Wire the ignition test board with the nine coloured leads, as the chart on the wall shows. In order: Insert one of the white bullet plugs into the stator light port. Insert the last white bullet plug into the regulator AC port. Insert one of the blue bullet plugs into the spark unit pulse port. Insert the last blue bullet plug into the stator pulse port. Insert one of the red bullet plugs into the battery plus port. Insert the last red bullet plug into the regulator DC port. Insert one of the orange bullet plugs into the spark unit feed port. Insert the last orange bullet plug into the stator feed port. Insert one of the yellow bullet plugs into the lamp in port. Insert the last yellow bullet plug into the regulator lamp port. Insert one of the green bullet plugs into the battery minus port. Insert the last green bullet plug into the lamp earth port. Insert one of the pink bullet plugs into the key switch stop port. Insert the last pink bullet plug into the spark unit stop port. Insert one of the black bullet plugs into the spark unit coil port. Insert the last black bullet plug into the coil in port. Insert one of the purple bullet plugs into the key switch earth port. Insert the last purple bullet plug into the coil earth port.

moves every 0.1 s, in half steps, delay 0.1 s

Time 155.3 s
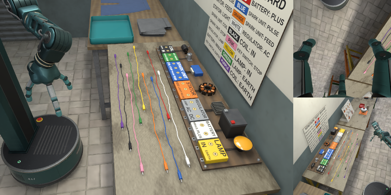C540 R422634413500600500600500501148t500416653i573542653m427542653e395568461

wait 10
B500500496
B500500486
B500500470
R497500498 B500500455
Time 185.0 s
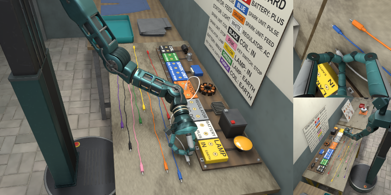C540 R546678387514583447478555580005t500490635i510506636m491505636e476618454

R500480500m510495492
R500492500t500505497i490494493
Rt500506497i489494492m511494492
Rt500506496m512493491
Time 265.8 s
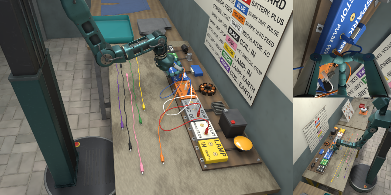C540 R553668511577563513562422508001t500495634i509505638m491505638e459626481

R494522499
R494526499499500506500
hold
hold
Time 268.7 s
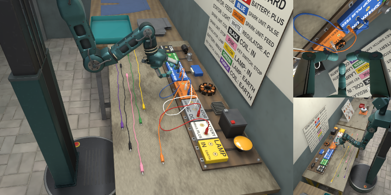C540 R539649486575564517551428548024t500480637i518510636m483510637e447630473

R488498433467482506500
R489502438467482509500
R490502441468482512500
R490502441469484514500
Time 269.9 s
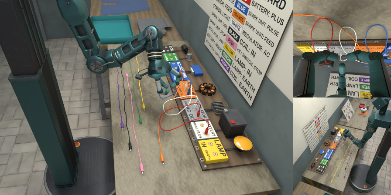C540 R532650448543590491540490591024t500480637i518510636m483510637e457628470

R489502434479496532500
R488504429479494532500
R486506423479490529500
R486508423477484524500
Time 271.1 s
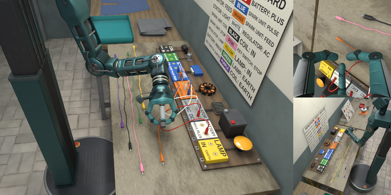C540 R522661401508587451498549587024t500480637i518510636m483510637e454628464

R497568464486486508500
R500552479494492503500
R500526491
hold
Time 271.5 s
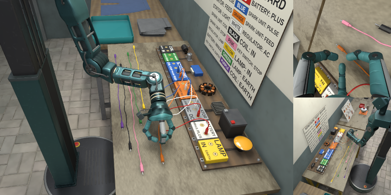C540 R522673394508583445488556582024t500480637i518510636m483510637e453628463

hold
hold
hold
R502514488
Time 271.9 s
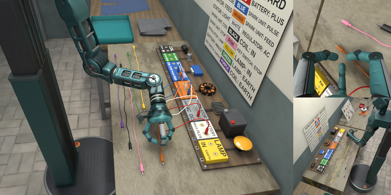C540 R521673394508583445488556582024t500480637i518510636m483510637e453628463

R505528475500502500500
R506540469
R506542473500502500500
R504538481500502500500
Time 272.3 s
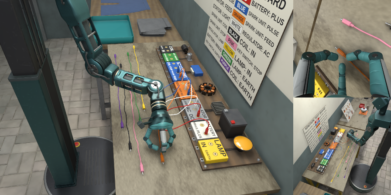C540 R522680389507583445489556582024t500480637i518510636m483510637e457627460

R503528490
R499516497
hold
hold
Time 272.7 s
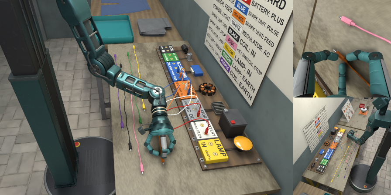C540 R523683388507583444489556582023t500480637i517510636m483510636e459626459

Rt500502500i498499500m502499500
Rt500504500i496498500m504498500
Rt500505500
Rt500504500i496498500m504498500
Rt500504500i496498501m504498501
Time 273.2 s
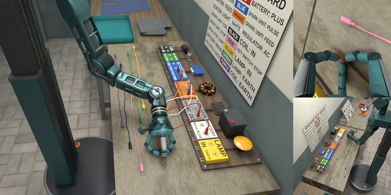C540 R523684388507583445489556582015t500484637i514508636m486508636e459626459

Rt500504500i496498501m504498501
Rt500504500i496498500m504498500
Rt500499500i495497500m505497500
Rt500502498i496498497m504498497
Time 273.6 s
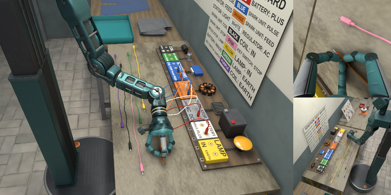C540 R523684388507583444489556582009t500487637i511506637m489506637e459626459

Rt500503497i495497495m505497495
hold
R500496500t500503499i495497496m505497496
R500486500i494497495m506497495
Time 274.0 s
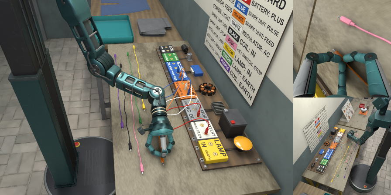C540 R523684388507583444489556582006t500489634i510506636m490506637e459626459

R501476498i493496495m507496495
R500470500t500504498i492496494m508495494
R497468501i491495494
R497470501t500504498i491495493m509495493
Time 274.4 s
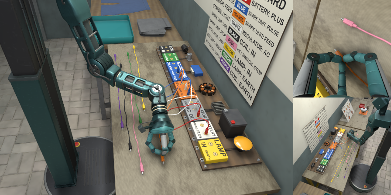C540 R523679388507583444489556582005t500491634i510506636m490506637e457627460

R500480500t500504498i490494493m510494493
Rt500503499i489494492m511494492
Rm512493491
Rt500504498i488493490
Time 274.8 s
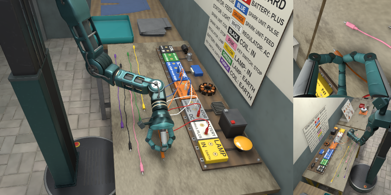C540 R523676388507583444489556582002t500494633i509505637m491505637e457627460

R500494500i487492490m513492490
R501470505505504499500t500505497i486492489m514492489
R504444514512508495500m515492488
R510422531520510493500t500506496i485491487m515491487
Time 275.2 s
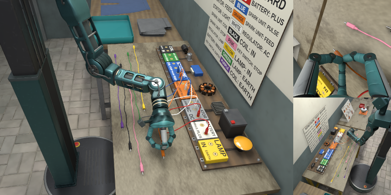C540 R523670389507585447492553584002t500494633i509505637m491505637e457627460

R513416549526512492500i484491486m516491486
R519422568530512492500t500507496i483490486m517490486
R522434582533512491500t500507495i483490485m517490485
R524450587534514492500t500508495i482490484m518490484
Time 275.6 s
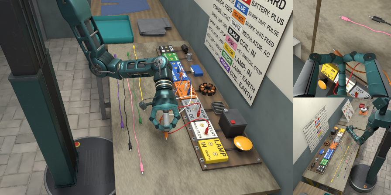C540 R526655402509593464503536593001t500495633i509505637m491505638e462626460

R524464587536518493500
R525476590536520493500
R525482593534518492500
R524486595535514488500
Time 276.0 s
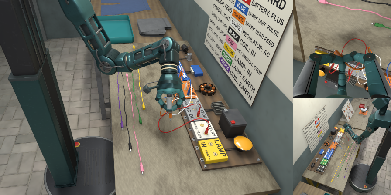C540 R531649421512598486516512598001t500495633i509505637m491505637e469622461

R525488597535510483500m519489483
R524492595532506479500t500508494
R523494589528504475500
R520496583528502472500
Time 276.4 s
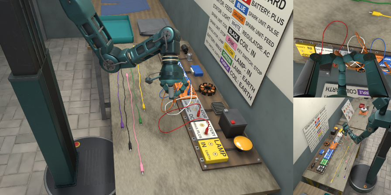C540 R537647441526596506520488597001t500495633i509505637m491505638e469623464

R518496577529502473500
R517496574532502477500
R517496572532504479500
R518496570533508482500i482489483
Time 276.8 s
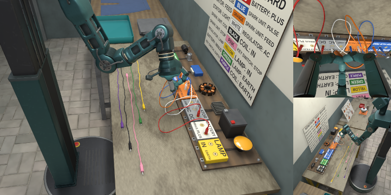C540 R541646457543587525518465592000t500495633i509505637m491505637e465625466

R519496568536510486500
R518498570538510490500
R518500573538510494500
R520504578537512500500
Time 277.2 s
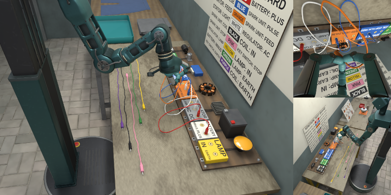C540 R545645472552575542521441578000t500495633i509505637m491505637e463626467

R521508584536512505500
R523518585533512512500
R525530581530512517500
R525550569526514519500
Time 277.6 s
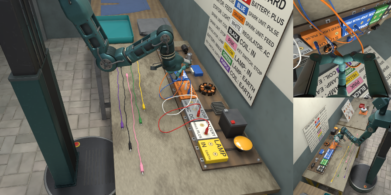C540 R550648489551567554532427560001t500495633i509505637m491505638e466624470

R525568553522514517500
R523572532515510511500
R519564515509504500500
R510540506
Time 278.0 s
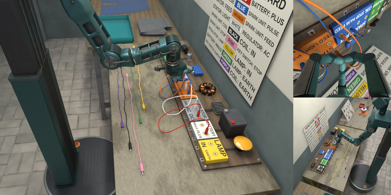C540 R555662498550564558542423549001t500495633i509505637m491505638e468623471

hold
hold
hold
hold
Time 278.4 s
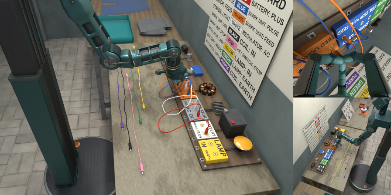C540 R555664498551564558541423548001t500495633i509505638m491505638e468624471

hold
hold
R501502498504500498500
R501504498505500496500
R501508498
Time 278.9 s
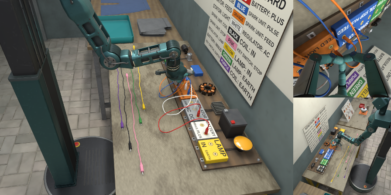C540 R555664498551562559540421547001t500495633i509505638m491505638e467624471

R500510500501500498500
R500510500
R498510499
R500510500
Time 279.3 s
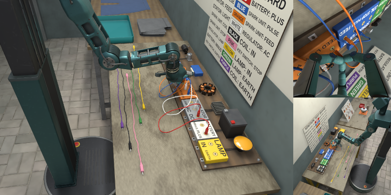C540 R555666498552561560540421547001t500495633i509505638m491505638e467624471

R498512499
R498514499499502502500
R498516499
R500514500
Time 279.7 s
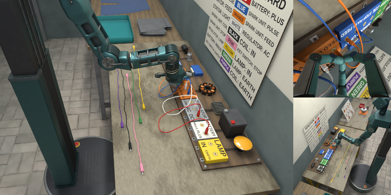C540 R555668497552561559540421547001t500495633i509505638m491505638e467624471

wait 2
R498512499
R498516499498500503500
R497520498
R497524498497500505500
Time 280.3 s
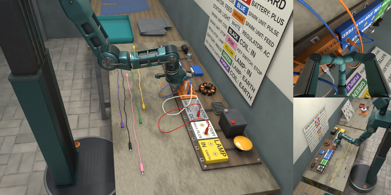C540 R555668497552562559540421547001t500495633i509505637m491505638e467624471

R497524498
hold
R500508500500500500500
R502502501501500498500
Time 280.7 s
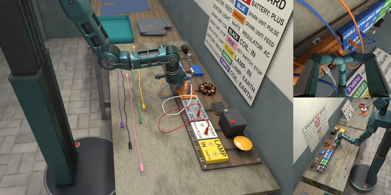C540 R555669497552562559541422547001t500495633i509505637m491505638e467624471

R502500501501500498500
hold
R502500501
hold
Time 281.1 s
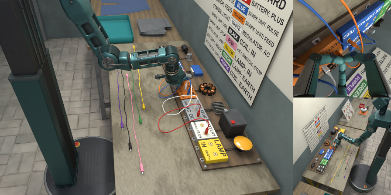C540 R555669497552561559540421547001t500495633i509505638m491505638e466624471

Ri482489483
Rt500503497i487493488m513493488
Rt500493501i499499495m501499495
Rt500486504i507504499m493504499
Rt500486504i509505499m491505499
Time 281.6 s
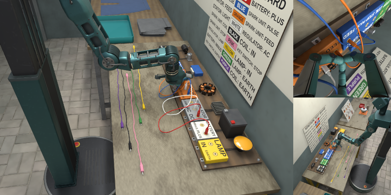C540 R555670498552561559540421547003t500492633i510506636m491505636e466624471

Rt500488504i509505501m490506501
Ri504502501m495503501
Rt500494501m499501500
R495504497
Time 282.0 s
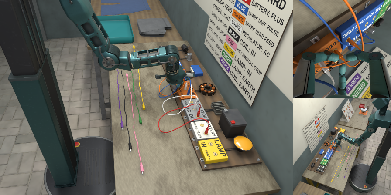C540 R556669498552561559539421547024t500482636i518510636m482511636e467624471

R482490483497498501500t500495502
R465472469494496503500t500495503m501500500
R458460465485492503500t500498502
R456460468475486504500t500502500
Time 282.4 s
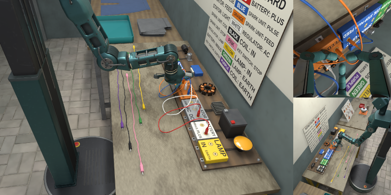C540 R551665493551564558540423550026t500477637i518510637m483510636e463626470

R459464474468482503500t500504499
R460468477468480500500
R461472480468480496500
R462474483468480491500
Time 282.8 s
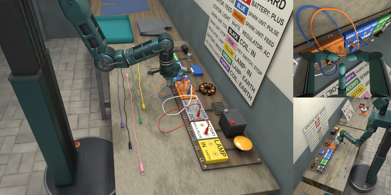C540 R543658488544576549533436570024t500480637i518510637m483510636e461627471

R462476485467480488500
R464480486469482489500
R465482485468482491500
R467484486467482493500
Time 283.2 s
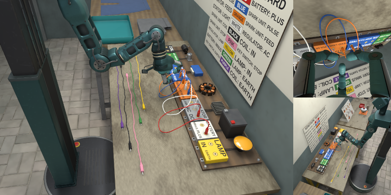C540 R535654484544582537518452586024t500480637i518510637m483510636e454628473

R466488487465482496500
R466490487466482499500
R464494486467484502500
R462498485466486503500
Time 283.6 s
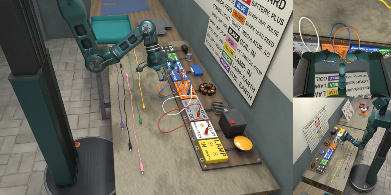C540 R528651481542588522505474596024t500480637i518510637m483510636e448630474

R462504485466486508500
R464506486465486510500
R464510486465488512500
R466514487467490513500
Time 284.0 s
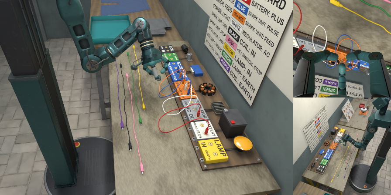C540 R520652477536593503496498600024t500480637i518510637m483510636e444630474

R464518486466490515500
R464522486466490515500
R463526488466492515500
R464530486466492515500
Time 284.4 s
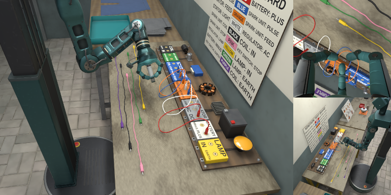C540 R512656474527595482488522597024t500480637i518510637m483510636e440631474

R464534486466494515500
R467538486465494512500
R472544484466494511500
R478546483467496509500
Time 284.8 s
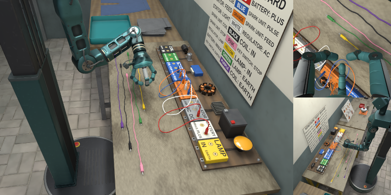C540 R505663470519590460481543588024t500480637i518510637m483510636e436631473

R484550484474500508500
R490552485484502504500
R496534491492502502500
R499514497
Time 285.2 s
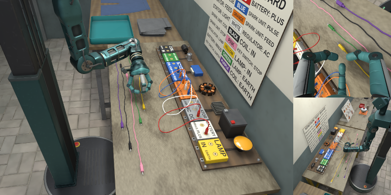C540 R502673467515583446478556580024t500480637i518510637m483510636e436631473

hold
R500500500
R501500498
R504514489
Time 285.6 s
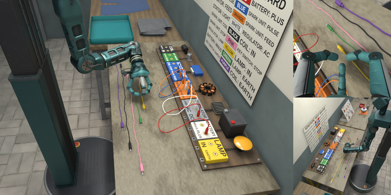C540 R502674467515583446478556580024t500480637i518510637m483510636e437631473

R507528476502502501500
R508538470
R508540474
R505536482
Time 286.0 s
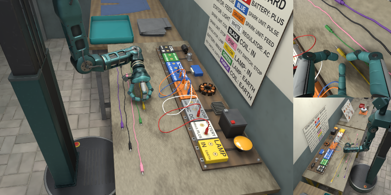C540 R503680462514583446479556580024t500480637i518510637m483510636e436631473

R503528490
R502516497
hold
Rt500505499i496498500m504498500
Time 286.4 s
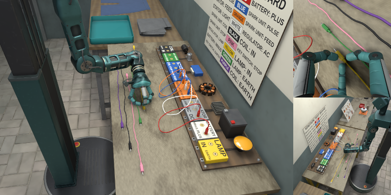C540 R504684460514583446479556580023t500480637i517510636m483510636e437631473

R501506498500502500500t500505500
hold
Rt500504500i496498500m504498500
Rt500504500i496498501m504498501
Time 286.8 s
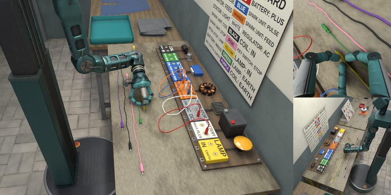C540 R504684460513583446479555581014t500486637i514508636m487508636e437631473

Rt500504500
Rt500499500i496498500m500500501
Ri496497500m499500499
R500506500i496497500
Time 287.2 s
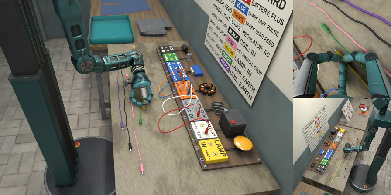C540 R504684460514583446479556581009t500487636i510506637m489506637e437631473

Rt500504498i496497497m506497497
R500500500t500505497i496498495m507496496
R500492500t500505497i495497495
R500482500t500504498m508495495
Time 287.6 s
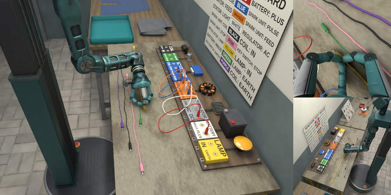C540 R504683460514583446479555581006t500490634i510506636m490506636e437631473

R500472500t500503499i493496495
R500468500t500503499i492496494m508495494
R500468500m509495493
R500474500t500503499i491495493m510494493
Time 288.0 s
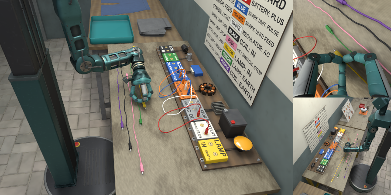C540 R504677460514583446479555581003t500493633i509505636m491505636e436631472

R500486500t500503499i490494492m511494492
Rt500503499i489494492
Rt500504499i488493491m512493491
Rt500504498i487493490m513493490
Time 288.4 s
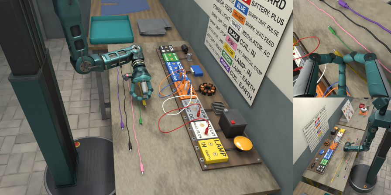C540 R504676460514583446479556581002t500494633i509505637m491505637e436631472

R502486497504502498500t500505497i486492489m514492489
R506460494508508493500t500506497i485492488m515491488
R512440486514516487500t500506496i485491487m515491487
R521434480519522483500t500507496i484491486m516491486
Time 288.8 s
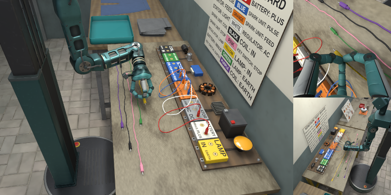C540 R505669459515585450486552585001t500495633i509505637m491505637e436631472

R528438472520526481500t500507495i483490485m517490485
R533444466522528482500
R535450463523528481500t500508495i482490484m518489484
R539456460523528481500
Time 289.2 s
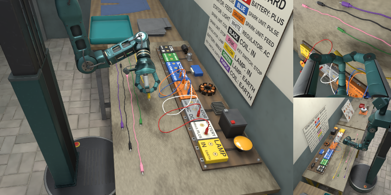C540 R511657453518590461509538592001t500495633i509505637m491505637e442631473

R540462458521526480500t500508494
R542468455522524478500m519489483
R543474453523524476500i482489483
R545480454523524476500
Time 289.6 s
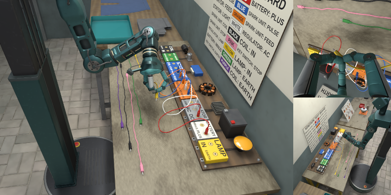C540 R520651444526593473530519593001t500495633i509505637m491505638e451629472

R545484454520524477500
R545488454520524477500
R542490455523524476500
R542492455523524476500
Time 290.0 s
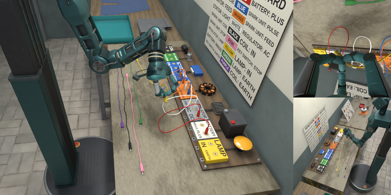C540 R530648435537591482548498588000t500495633i509505637m491505638e459627467

R541492457522524478500
R541492457522524478500
R541492457524526479500
R541492457524526479500
